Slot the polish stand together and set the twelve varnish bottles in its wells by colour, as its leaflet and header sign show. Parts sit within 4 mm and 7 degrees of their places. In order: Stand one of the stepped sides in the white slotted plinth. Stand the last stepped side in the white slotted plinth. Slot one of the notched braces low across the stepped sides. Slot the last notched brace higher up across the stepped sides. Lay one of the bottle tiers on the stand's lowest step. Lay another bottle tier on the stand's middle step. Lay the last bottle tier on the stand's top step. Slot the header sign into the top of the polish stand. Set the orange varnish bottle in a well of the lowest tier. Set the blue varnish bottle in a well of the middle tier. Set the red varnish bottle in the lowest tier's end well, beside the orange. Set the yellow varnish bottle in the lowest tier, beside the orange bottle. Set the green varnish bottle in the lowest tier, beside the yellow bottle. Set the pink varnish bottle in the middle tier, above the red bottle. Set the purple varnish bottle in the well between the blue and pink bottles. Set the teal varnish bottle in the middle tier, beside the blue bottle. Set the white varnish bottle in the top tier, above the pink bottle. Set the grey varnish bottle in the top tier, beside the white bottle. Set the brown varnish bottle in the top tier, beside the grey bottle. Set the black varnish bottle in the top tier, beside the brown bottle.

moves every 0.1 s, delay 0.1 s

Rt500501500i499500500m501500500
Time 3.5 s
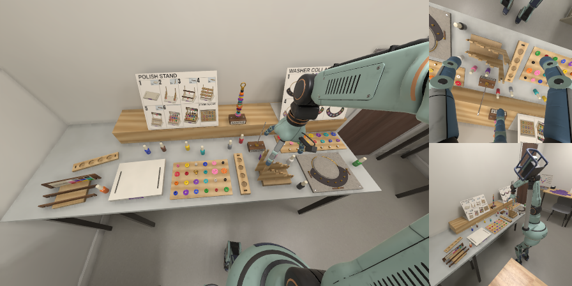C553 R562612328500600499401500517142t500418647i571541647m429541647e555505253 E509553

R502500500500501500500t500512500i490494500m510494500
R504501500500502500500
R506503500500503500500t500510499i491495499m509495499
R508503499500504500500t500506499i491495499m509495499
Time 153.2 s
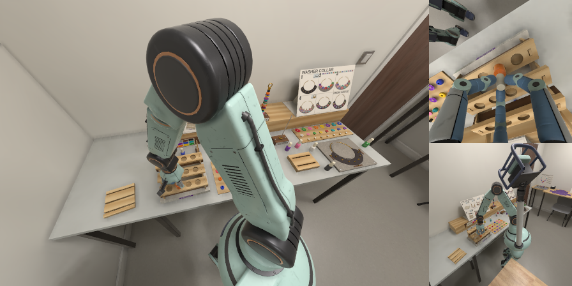C549 R455652326497599510430491571019t500482645i515508645m485509645e496516296 E457549

R499458510t500497501i503502501m498501501
R497453521500501500500t500497501i503502501m497501501
R496452531499503500500i503502501m497502502
R494455538498506500500t500498501
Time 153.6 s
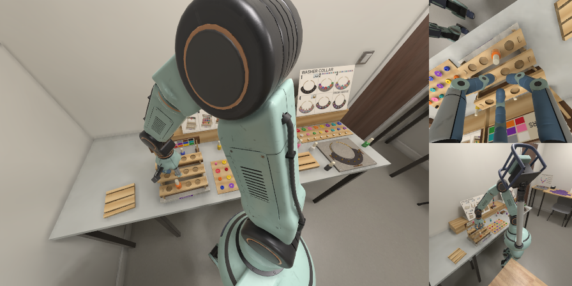C549 R454634333497599510431491572025t500479646i518510646m482510645e506510291 E457549

R494459544498509500500
R493467550498512500500
R493474554498514500500
R493485557497515499500
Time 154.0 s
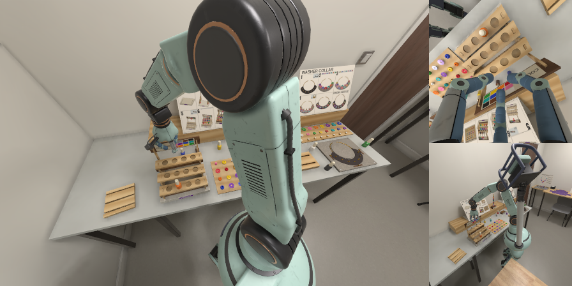C549 R452617353498600507442493581028t500477647i519511646m481511647e508511294 E457549

R493496559497515499500
R494513556498515500500
R495528550499514500500
R497542539499513500500
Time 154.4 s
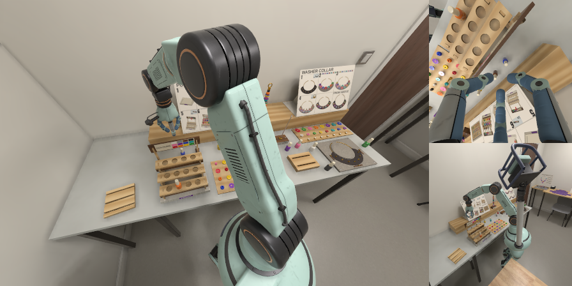C549 R449618376499600502462498592029t500477647i519511646m481511647e501520309 E457549

R498553529499512500500
R499559517499508500500
R500560509500505500500
R500555503
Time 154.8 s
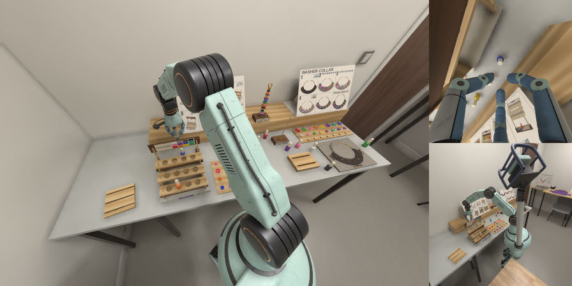C549 R449641387500600499476501597029t500477647i519511646m481511647e493534324 E457549

R500547500
R500534499
R500523499
R500511499
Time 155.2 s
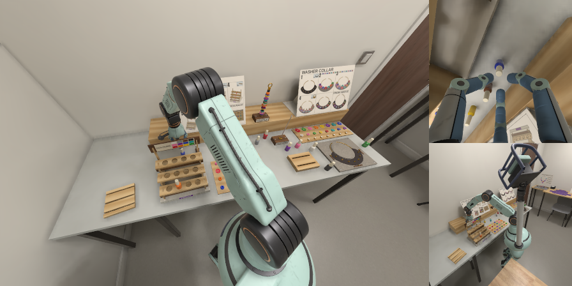C549 R449658388500600500477500597029t500477647i519511646m481511647e489543330 E457549

hold
hold
hold
hold
R501506500
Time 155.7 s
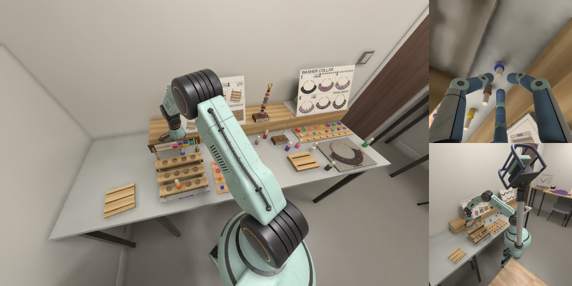C549 R449660387500600500477500597029t500477647i519511646m481511647e489544331 E457549

R502513500t500503500i498499501m502498500
R502518500t500504498i497498499m504497498
R502519500t500505500i497498500m504498500
R501517499t500502499i497498499m503499499
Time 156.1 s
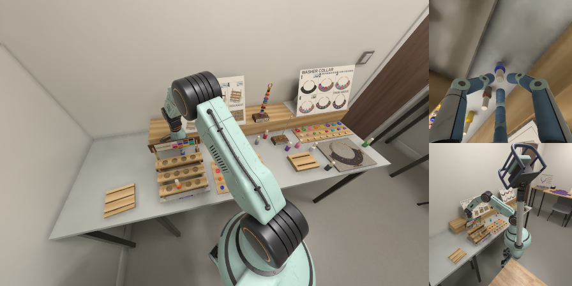C549 R449665387500600500477500597024t500480646i518510646m483510646e488546332 E457549

R500513500t500505498i494496497m506497497
R500507500t500501500i499499500m501499500
Rt500504499i496498498m504497498
Rt500506498i492496497m507495497
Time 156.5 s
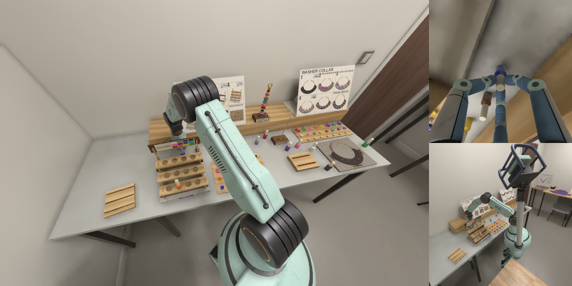C549 R450670387500600500477500597015t500484645i514508645m487508645e487549334 E457549

Rt500507497i491495496m509495496
Rt500507497m509495496
hold
hold
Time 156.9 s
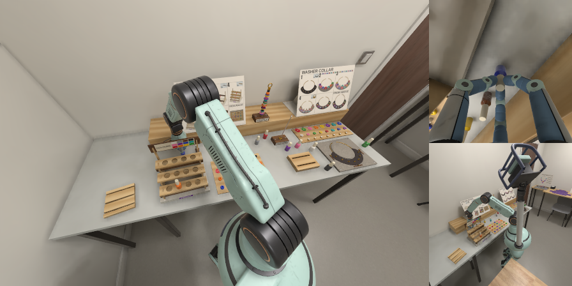C549 R450670387500600500477500597012t500486645i512507645m488507645e487549334 E457549

Ri492495496
hold
hold
R500489500
R500477500
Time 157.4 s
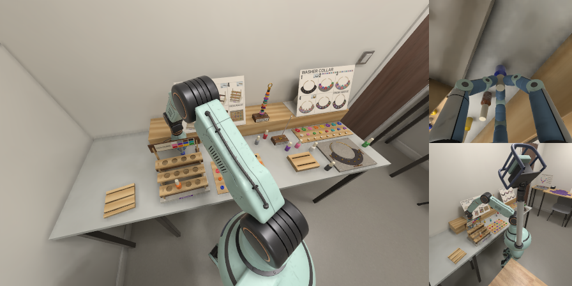C549 R450670387500600500477500597012t500486645i512507645m489507645e487549334 E457549

R501461500
R501449499
R501440496
R502437493
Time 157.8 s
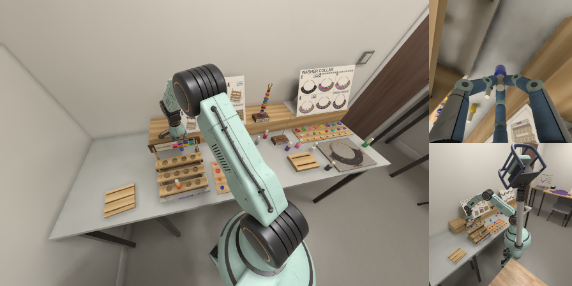C549 R450651387500600501477499597012t500486645i512507645m489507645e490540329 E457549

R502435490
R502435487
R503437482
R504439478
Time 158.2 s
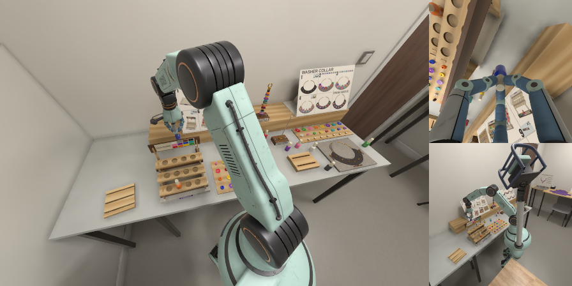C549 R450623382500600501477499597012t500486645i512507645m489507645e497527318 E457549

R505446470
R507455463499499500500
R510475458
R512497456
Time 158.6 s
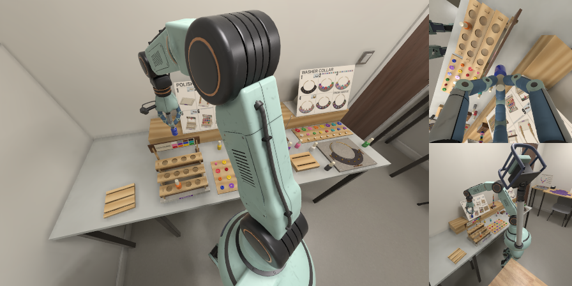C549 R453602369499600501476499597012t500486645i512507645m489507645e505516305 E457549

R514522457
R515540461
R514552467
R512557474
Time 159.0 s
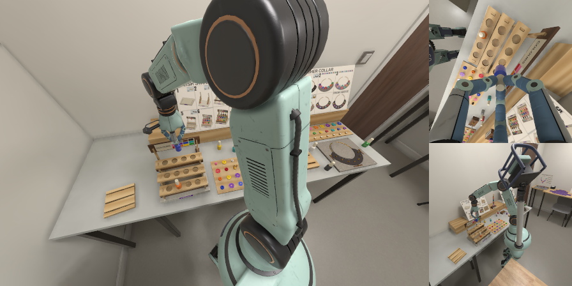C549 R459613351500600501476499597012t500486645i512507645m489507645e512510294 E457549

R510556481
R508550488
R504537494
R501524498
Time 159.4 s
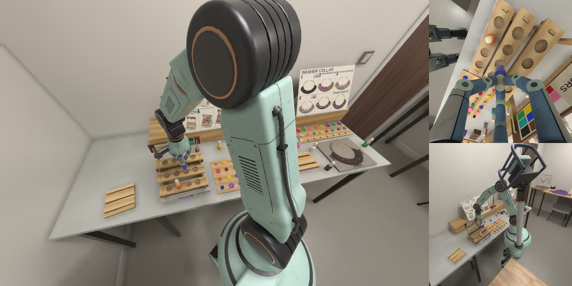C549 R463636343500600500476500597012t500486645i512507645m489507645e508512297 E457549

R500512499
hold
hold
hold
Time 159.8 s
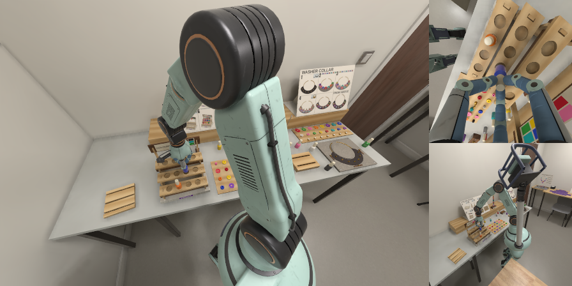C549 R463641343500600500476500597012t500486645i512507645m489507645e505514300 E457549

hold
R500504500
R500508500
R500510500
R500509500
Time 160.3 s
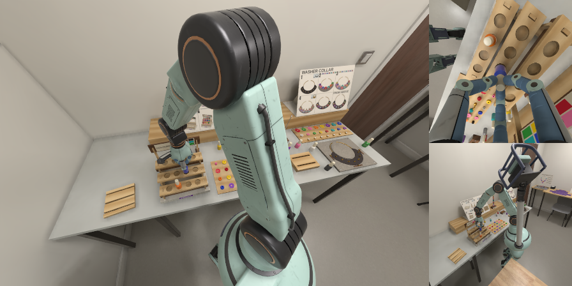C549 R463643343500600500476500597012t500486645i512507645m489507645e504514301 E457549

R500507500
R500506500
hold
hold
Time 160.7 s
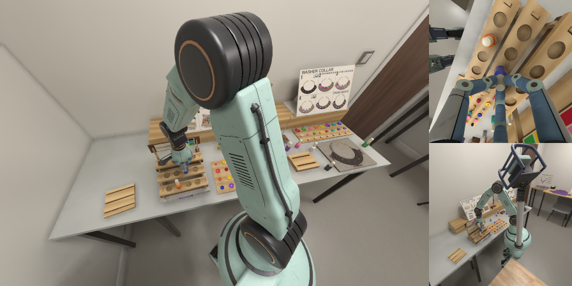C549 R463646343500600500476500597012t500486645i512507645m489507645e502516303 E457549

hold
R500501500t500505498i494496497m506496497
Rt500502499i498499499m502499499
Rt500499500i501501500m499501500
Rt500497500i502501500m498501500
Rt500498500
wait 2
Rt500499501i501501501m498501501
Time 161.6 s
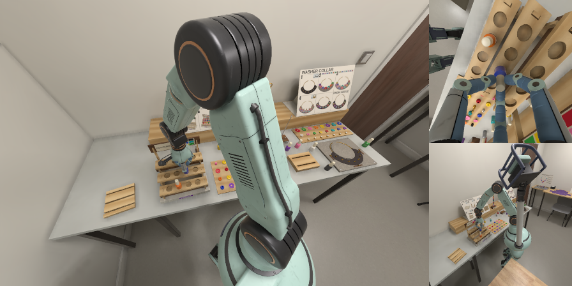C549 R463646343500600500476500597018t500482646i515508645m486508645e502516303 E457549

Rt500498501i502502501m497502501
Rt500498501i502502501m497502501
Rt500498500i502501501m497501501
R500499500t500496500i504502501m496502501
R500492500
R500485500
R501477500
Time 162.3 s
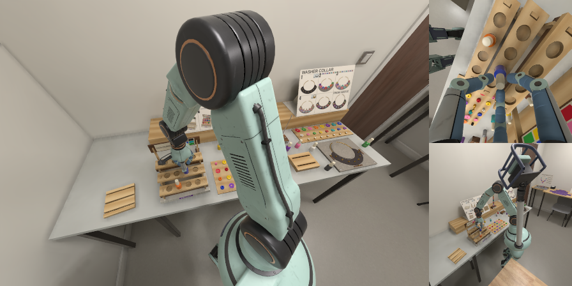C549 R463644343500600500476500597028t500478646i519511647m481511647e503515302 E457549

R500473500
R500477500
R500485500
R500492500
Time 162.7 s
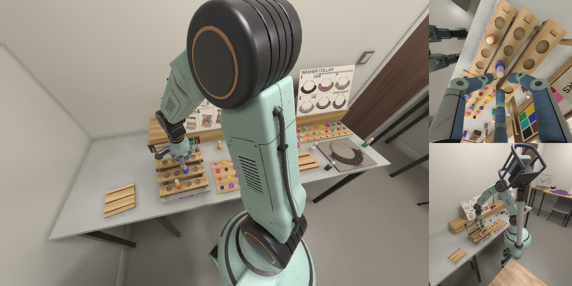C549 R463634343500600500476500597029t500477646i520511647m481511647e508512297 E457549

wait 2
R500500500
hold
B499498500
B498494500
B496489500
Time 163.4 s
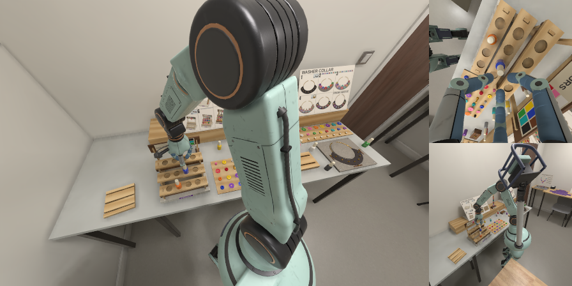C549 R464633343500600500476500597029t500477646i520511647m481511647e509511296 E457549

B495485500
B494481500
B492478500
B491474500
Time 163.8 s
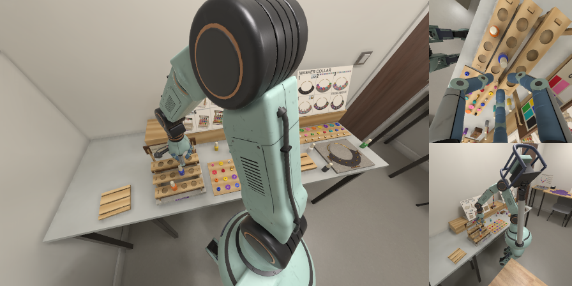C549 R463633343500600500476500597029t500477646i520511647m481511647e509511296 E457549

B490471500
B489468500
B488466499
B487464499
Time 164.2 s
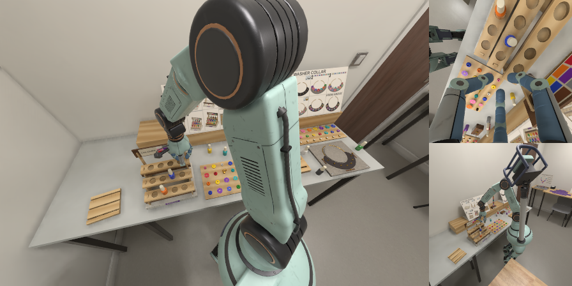C549 R463633343500600500476500597029t500477646i520511647m481511647e509511296 E457549

B487463500
B487463500
B487463500
B487462500
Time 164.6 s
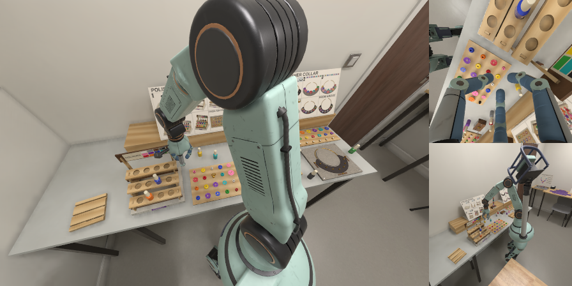C549 R463633343500600500476500597029t500477646i520511647m481511647e508511296 E457549

B487462500
B487464500
B487466500
B489469499
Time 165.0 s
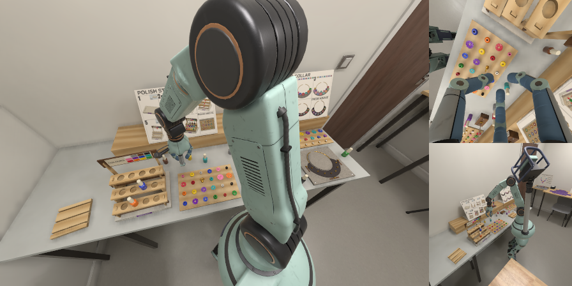C549 R463633343500600500476500597029t500477646i520511647m481511647e508511296 E457549

B490471499
B491474500
B492477500
B493481500
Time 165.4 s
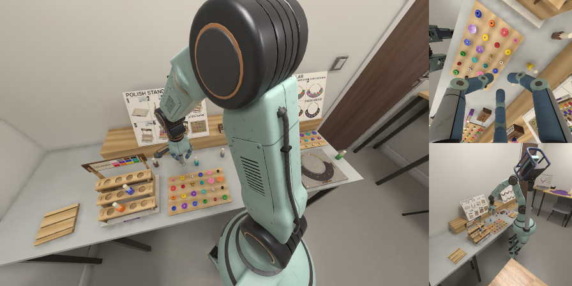C549 R463633343500600500476500597029t500477646i520511647m481511647e508511296 E457549

B495485500
B497490500
B498494500
hold
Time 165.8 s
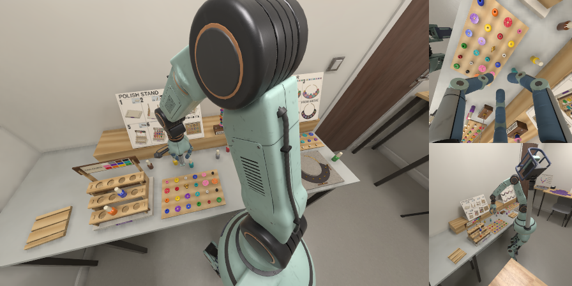C549 R463633343500600500476500597029t500477646i520511647m481511647e508511296 E457549

hold
hold
hold
hold
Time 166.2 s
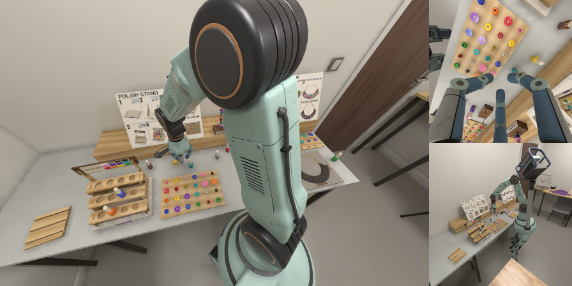C549 R463633343500600500476500597029t500477646i520511647m481511647e509511296 E457549

hold
hold
R506502506
R513504513
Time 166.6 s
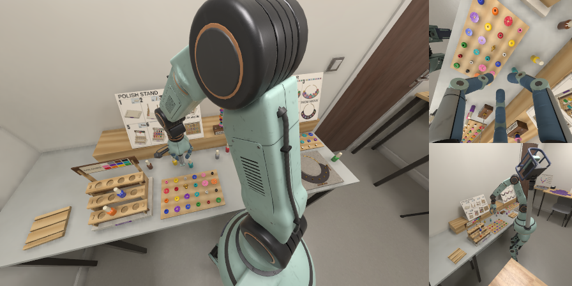C549 R463633343500600500476500597029t500477646i520511647m481511647e509511296 E457549

R522507522
R530511529
R536514535
R539516537501500499500
